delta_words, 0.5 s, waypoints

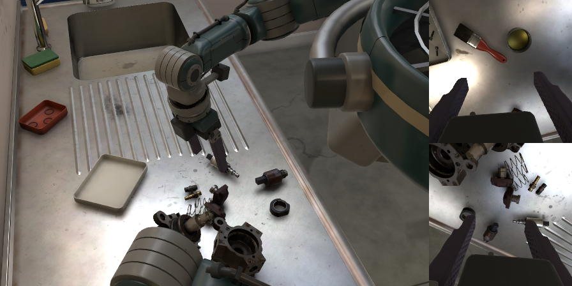R -15 626 681, 19 97 18, -70 0 71, 60. L -47 555 220, 0 100 0, -3 0 100, 80. Camera 814, -1 66 75, 100 1 0

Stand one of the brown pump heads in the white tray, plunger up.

R right 2 down 124 away 2 L down 1 tipaway 0
